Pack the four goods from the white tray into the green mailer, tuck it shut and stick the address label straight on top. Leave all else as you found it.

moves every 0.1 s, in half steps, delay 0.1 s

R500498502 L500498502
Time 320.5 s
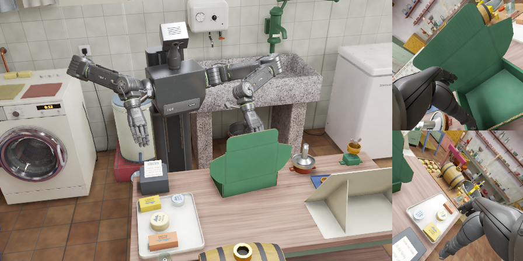C531 R445674531499600500537500407081t513490603i518589604m503590605r489590602l476588586e376628599 L552699560500600500463500593080t513510603i518411604m503410605r489410602l476412586e587650644

R500494502 L500496502
R500486502e502486498 L500486502e500488498
R498470502e502470498 L498470502e500472498
R499454504e502454498 L498454502e500454498
R499440504e502444500 L499440504e500444498
R501430504e504438499 L501430504e498438500
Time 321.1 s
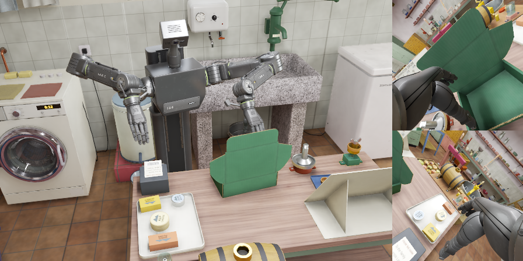C531 R445669531499600500537500407081t513490603i518589604m503590605r489590602l476588586e376622599 L552694560500600500463500593080t513510603i518411604m503410605r489410602l476412586e587645644

R500430502e504438499 L500432502e498440500
R500436502e504440497 L500436502e500442498
R500436502e502440498 L500438502e500442498
R500438502e502440498 L500438502e500440498
R498440502e502440498 L500440502e500440498
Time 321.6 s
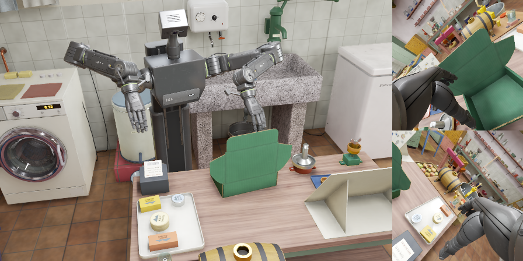C531 R445656531499600500537500407081t513490603i518589604m503590605r489590602l476588586e376610599 L552681560500600500463500593080t513510603i518411604m503410605r489410602l476412586e587633644

R498440502e502440498 L498440502e500440498
R498440502e502440498 L498440502e500442498
R500440502e504440497 L498440502e500442498
R501442504e504440497 L500440502e500442498
R501444504e502442498 L500444502e500444498
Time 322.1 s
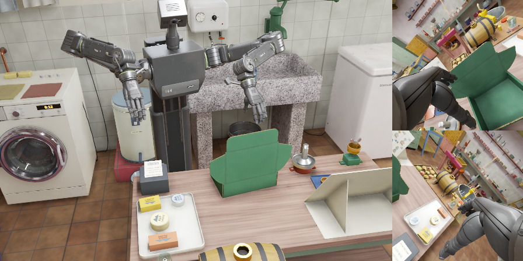C531 R445646531499600500537500407081t513490603i518589604m503590605r489590602l476588586e376601599 L552670560500600500463500593080t513510603i518411604m503410605r489410602l476412586e587623644

R501454504e501444496 L501454504e502446498
R500468502e501460496 L501468504e502462498
hold
hold
hold
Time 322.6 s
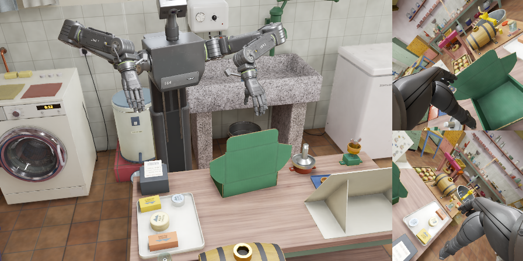C531 R445638531499600500537500407081t513490603i518589604m503590605r489590602l476588586e376592599 L552662560500600500463500593080t513510603i518411604m503410605r489410602l476412586e587614644

hold
R499496504
L498498502
hold
B503501499
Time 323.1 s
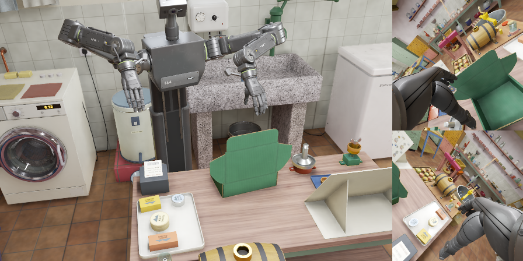C531 R445637531499600500537500407081t513490603i518589604m503590605r489590602l476588586e376592599 L552662560500600500463500593080t513510603i518411604m503410605r489410602l476412586e587614644

B513503496
B525506492
B536509489
B542511488
B543511488
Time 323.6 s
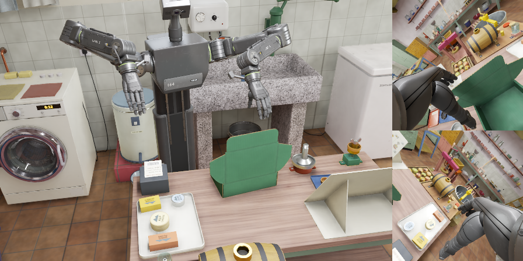C531 R449637519500600500534500406081t513490603i518589604m503590605r489590602l476588586e383591590 L556662545500600500466500594080t513510603i518411604m503410605r489410602l476412586e595614628

B538510489
B528508491
B516504495
hold
hold
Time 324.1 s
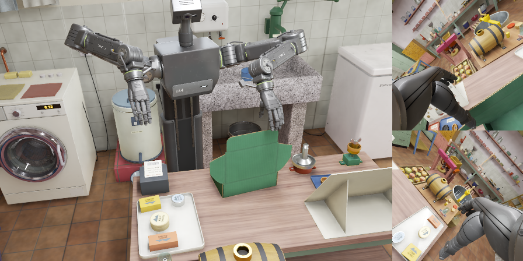C531 R454637508499600500531500405081t513490603i518589604m503590605r489590602l476588586e388592582 L562663531500600500469500595080t513510603i518411604m503410605r489410602l476412586e601614615

hold
hold
hold
hold
hold
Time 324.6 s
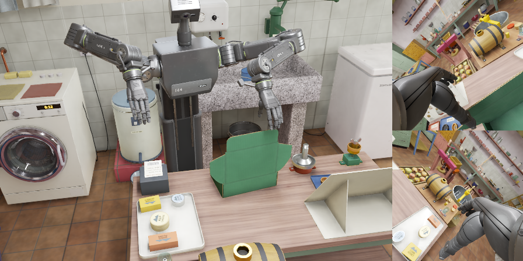C531 R453637509499600500532500405081t513490603i518589604m503590605r489590602l476588586e388592581 L561663532500600500469500595080t513510603i518411604m503410605r489410602l476412586e601614614

hold
hold
Lr500501500
Li501500500m501500500r500517501l501507503
Li502500500r501544489l503531505
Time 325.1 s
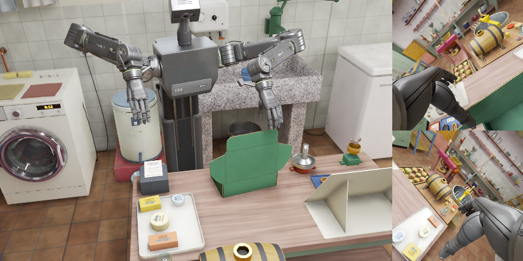C531 R453637509499600500532500405081t513490603i518589604m503590605r489590602l476588586e388592581 L561662532500600500469500595080t513510603i518411604m503410605r489411602l476412586e601614615

L500500502m502500500r502552464l506551488
Lr502535457l505544464
Ll504520461
Lr501501489l500502478
Ll500499493
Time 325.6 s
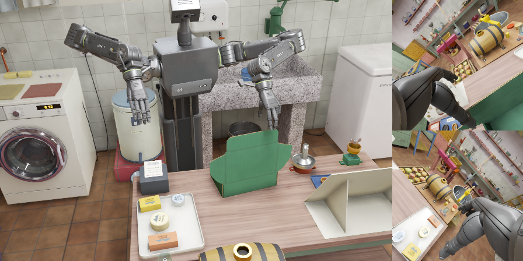C531 R453637509499600500532500405081t513490603i518589604m503590605r489590602l476588586e388592581 L561662532500600500469500595080t513511603i520411604m505410605r492467560l482468554e601614614

Lr500499496l500500498
Rr500499500
Ri501500500m501500500r500483501l501493503
Ri502500500r501456489l503469505
Rm502500500r502448464l506449488
Rr502466456l505456464
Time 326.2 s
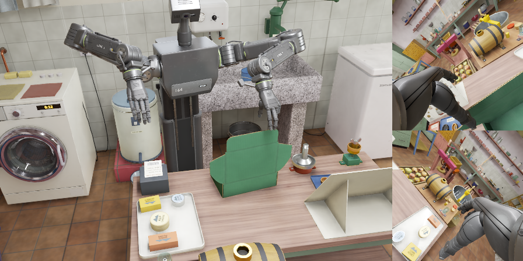C531 R453637509499600500532500405081t513490603i519589604m504590605r490567602l478575590e388592581 L561662532500600500469500595080t513511603i520411604m506410605r492466556l482467550e601614614

Rr501489468l504480461
Rl500498478
Rr500500496l500500495
R496500501t500502501i500495501m500497500l500500498 L501498504500502500500t500497501i500505501m500503500
R470510494498500502500t500505501i500493501m500495500 L510498508497508496500t500492501i500511501m500508500
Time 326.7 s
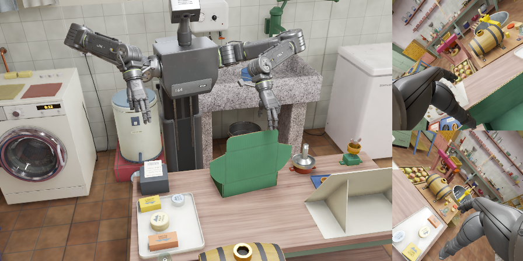C531 R453637509499600500532500405081t513489603i520589604m505590605r491533557l482533552e388592581 L561662532500600500469500595080t513511603i520411604m506410605r492466556l482467550e601614614

R438520485t500504501m500495500 L521498516495518493500t500488501i500514501m500512500
R411532483496498503500t500503501i500499500m500499500 L534496526492530489500t500488500i500512500m500512500
R397542485496498503500t500511502i500496501m500496501r500501498l500500499 L541494535489538486500t500489500i500511500m500512500
R392558488497496505500t500503500i501500500m500498500r500501499 L546494540487544484500t500488500i500511500m500512500
R393574492499492506500t500507501i500496500m500496500 L549494542486546482500t500493500i500504500m500511500
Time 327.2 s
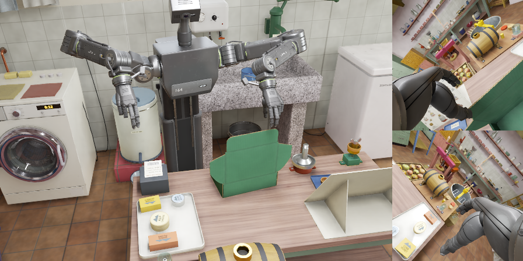C531 R441642506498600499532499405074t513496605i520582606m505584606r492534556l482533550e381599583 L565662535504600496482504598055t513495605i520429606m505426605r492466556l482467550e605616621

R400598497501486506500t500515501i500492501m500492500r500500498l501500498 L549496542486548482500t500495500i500504500m500505500
R413620501501480506500t500497499i500502500m500501500r500500501l501500500 L548498540486548482500t500496500m500503500
R438642506503472506500 L546500540486548482500
R468658512503462506500t500489498 L546500538486548482500t500492499i500505499m500506499r500500499l500500499
R510666519503454504500l500500501e495702493 L546502536486548482500t500499500i500501500m500501500r499500500l501500500
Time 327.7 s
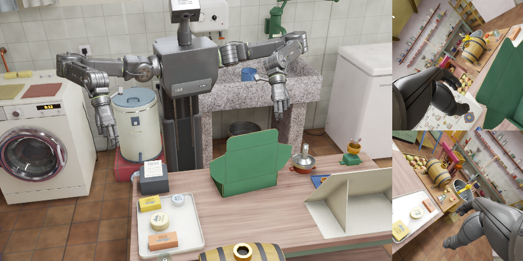C531 R422661505496600498541500409067t513501605i520580606m505581606r492534555l482533549e369623586 L575661542513598484515514598037t513486605i520437606m505436605r492466555l482467550e612623637

R545664522501446504500e515684485 L545502534486548482500i500499500m500499500
R580652525499440504500 L543506530486546480500
R605636529495436505500 L541508531484546481500t500501500
R624616529491436504500 L538510527484548483500r501500500
R632598530488436502500 L536512526484548483500
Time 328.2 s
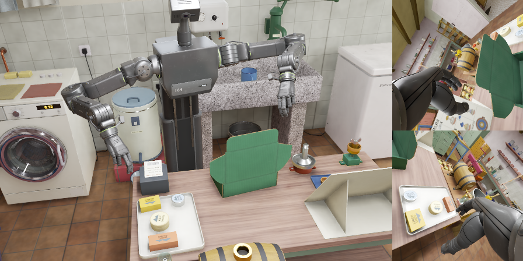C531 R430692508494600497570503429073t513496604i520582606m505583605r492534556l482533550e370657584 L584662548518594470547519586035t513485605i520437605m505437605r491466556l482467550e614629650

R634580531486438503500 L533514522486548482500
R633564533486440503500 L530516519486548480500
R627552535484442503500 L528518517486548480500
R621540536484444501500 L527520513484548481500
R613532537484448501500 L525524512484548483500
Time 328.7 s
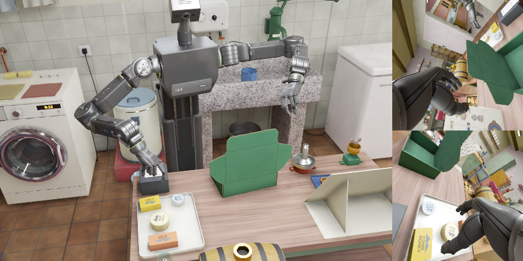C531 R455708514494599486593501464074t513496604i520582606m505583605r492534556l482533550e383675577 L590665551517588456574519565035t513485604i520437605m505437605r492466556l483467550e614634657

R603528535484452501500 L520526510486548482500
R572540527488466502500 L518528507486548482500
R540556517 L515530503486548480500
R516578507 L514532499484550481500
R503590504 L512534498484548481500
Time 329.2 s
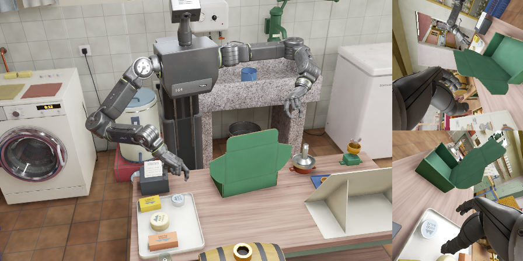C531 R473716519497597476600501491074t513496604i520582606m505583605r492534556l482533550e393683573 L594670552510582443592513536035t513485604i520437605m505437605r492466556l483467550e614636657

R498586502 L509534496484548481500e500500467
R498572502 L509538496486548482500e501498465
R498546502 L509538494486548482500
R498524502 L507538493486548482500
L506540491486548482500
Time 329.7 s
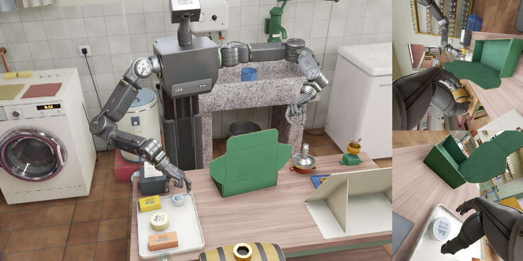C531 R474731519498597476600500493074t513496604i520582606m505583605r492534556l482533550e395688576 L596677551499575434600503503035t513485604i520437605m505437605r492466556l483467550e614636651

L504538491486544482500
L502534491489538484500
L501526494489530488500
hold
L500508500497510496500
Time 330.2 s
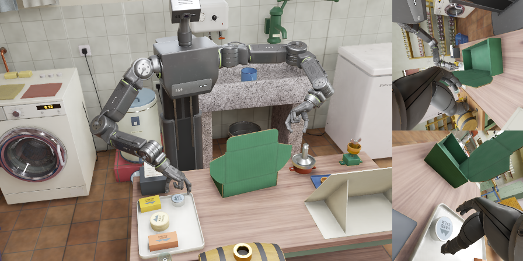C531 R474733519498597476600500493074t513496604i520582606m505583605r492534556l482533550e395689577 L597685549487569429596491473035t513485604i520437605m505437605r492466556l483467550e614638643

hold
hold
L498498502
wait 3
R498498502
L496496503
hold
hold
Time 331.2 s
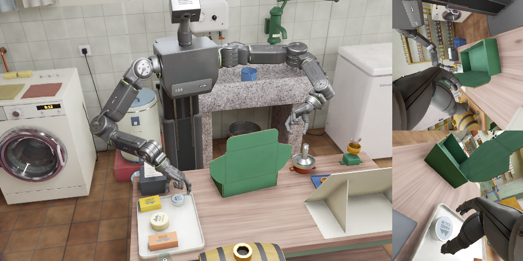C531 R474732519498597476600500493074t513496604i520582606m505583605r492534556l482533550e395689577 L597685549485569429595490471035t513485604i520437605m505437605r492466556l483467550e614638642

L498498502
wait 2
R498522502
R498546502
R498562502
R498562502
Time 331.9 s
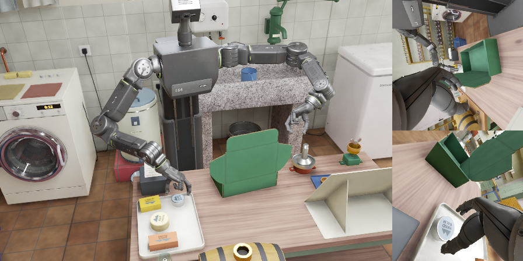C531 R474735519498597476600500493074t513496604i520582606m505583605r492534556l482533550e395690577 L597685549485569429595490471035t513485604i520437605m505437605r492466556l483467550e614638642

R496546503
hold
hold
hold
hold
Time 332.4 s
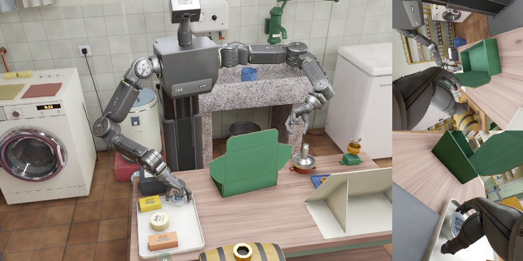C531 R474744519498597476600500493074t513496604i520582606m505583605r492534556l482533550e397692579 L597685549485569429595490471035t513485604i520437605m505437605r492466556l483467550e614638642

hold
Rt500506500i500496500m500496500
hold
Rt500505500m500496500
Rt500505500i500497500m500495500
Rt500506500i500497500m500495500
Ri500497500m500495500
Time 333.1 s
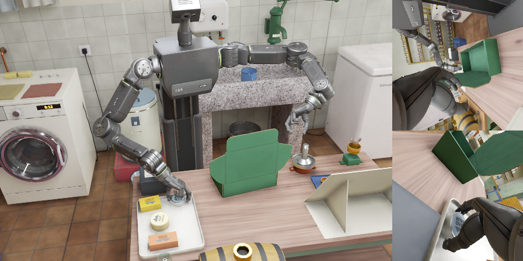C531 R474744519498597476600500493062t513503604i520577606m505578605r492534556l482533550e397692579 L597685549485569429595490471035t513485604i520437605m505437605r492466556l483467550e614638642

Rt500505500i500497500m500495500
Rt500505500i500497500m500495500
Ri500497500m500495500
Rt500499500i500497500m500500499
Ri500497500
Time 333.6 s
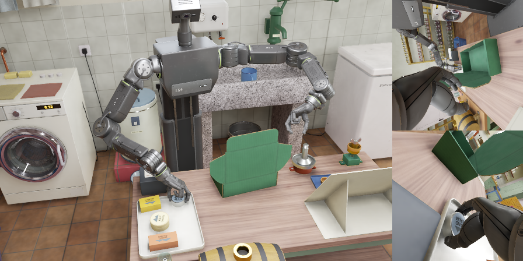C531 R474744519498597476600500493050t513509604i520572606m505571606r492534556l482533550e397692579 L597685549485569429595490471035t513485604i520437605m505437605r492466556l483467550e614638642

Ri500496500
hold
Rt500503500i500500499m500499500
Rt500509499i500499499m500497500r500500499l500500499
Rt500514499i499496500m500494500r500500497l500500498
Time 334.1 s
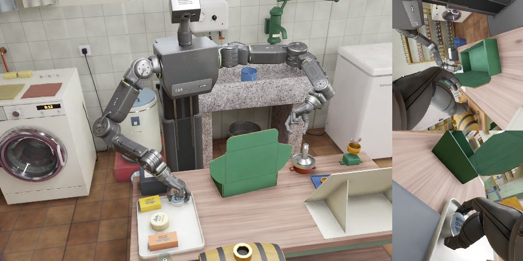C531 R474744519498597476600500493050t513508604i520570605m505571605r492534556l482533550e397692579 L597685549485569429595490471035t513485604i520437605m505437605r492466556l483467550e614638642

R500486502t501514499i499493500m500493500l501500498
R500466502t501513499i499491500m500491499r500500498l501500498
R507442507r500500498l501500498
R522422520500496500500t500514498r500500498
R548418536500494500500r500500498l500500498
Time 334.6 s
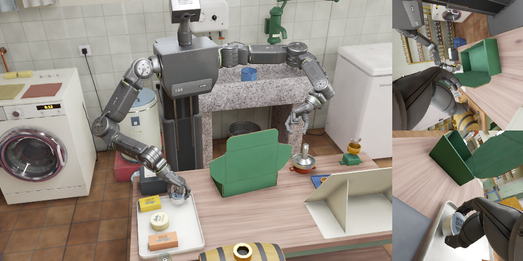C531 R475738520498597476600500493047t513510604i520569606m505570605r492534552l483533547e396691578 L597685549485569429595490471035t513485604i520437605m505437605r492466556l483467550e614638642

R571426553500490500500
R591440562500488500500r500500498l500500498
R606448565500484498500
R615460559500482498500t501514498r500500498l500501498
R622468552500480498500
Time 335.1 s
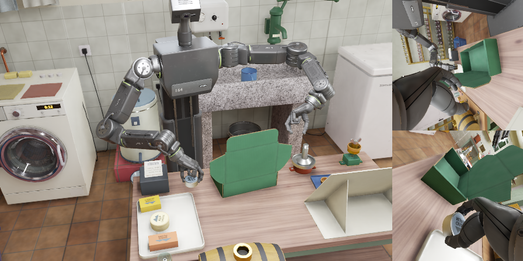C531 R490725530500597476600500500047t513510604i520569606m505570605r492534550l482533545e402692574 L597685549485569429595490471035t513485604i520437605m505437605r492466556l483467550e614638642

R627476545500478498500e610526471
R631482536500478498500r500501499l500501499
R634488529500476498500
R635492525500476500500
R632496521500476500500
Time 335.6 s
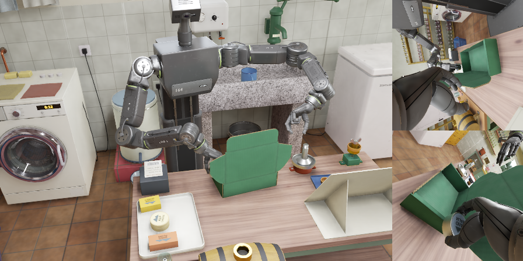C531 R519722537504597476599500516047t513510604i520569606m505570605r492535548l482535543e427696567 L597685549485569429595490471035t513485604i520437605m505437605r492466556l483467550e614638642

R628498520500476500500r499501499
R613498517500478498500e603474474
R592498515500482498500e578464471
R563498510500488498500e552466474
R534498506e529476482
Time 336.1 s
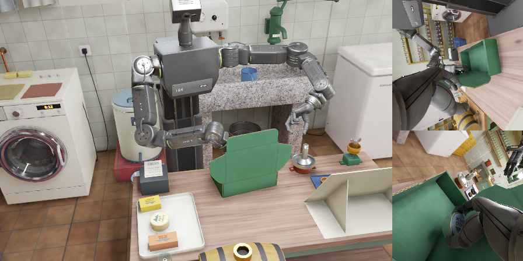C531 R540722540507597477596500529047t513510604i520569606m505570605r491535547l482535543e444693563 L598685549485569429595490471035t513485604i520437605m505437605r492466556l483467550e614638643

R513500502
hold
hold
hold
R498526500
R496558503
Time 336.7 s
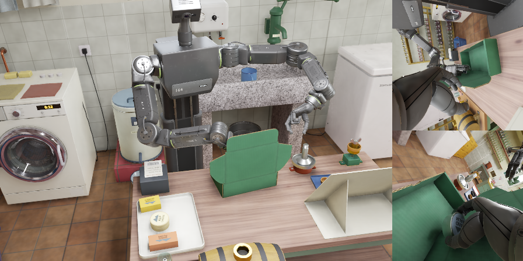C531 R543722540508597477595500531047t513510604i520569606m505570605r491535547l482535543e447690561 L597685549485569429595490471035t513485604i520437605m505437605r492466556l483467550e614638643

R494590503
R495606505
R495598505
R495578505
R494548503
